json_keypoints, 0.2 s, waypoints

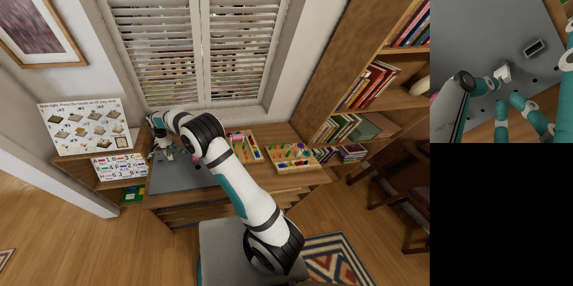R 606 385 119, 0 0 -100, 100 1 0, 21, tips 0 -19 146, 109 -35 133, 11 15 146, -11 15 146, -113 -37 129. Base. Head -8 48. Camera 21 178 814, 66 -10 -74, -14 -99 0
{"arm": {"points": [606.0, 384.8, 238.6, 585.3, 384.4, 118.6, 626.7, 384.9, 118.6], "thumb": [0.0, -18.7, 146.3], "index": [109.1, -35.5, 132.6], "middle": [11.3, 15.2, 146.2], "ring": [-10.9, 14.9, 146.4], "little": [-113.1, -37.0, 128.9]}, "base": [0.0, 0.0, 0.000], "head": [-0.141, 0.838]}

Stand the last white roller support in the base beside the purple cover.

{"arm": {"points": [606.8, 384.8, 224.8, 586.0, 384.4, 104.8, 627.4, 384.9, 104.7], "thumb": [0.0, -18.8, 146.3], "index": [113.3, -36.8, 128.3], "middle": [11.5, 15.3, 146.2], "ring": [-11.0, 14.9, 146.4], "little": [-113.0, -37.0, 128.9]}, "base": [0.1, 0.2, 0.000]}
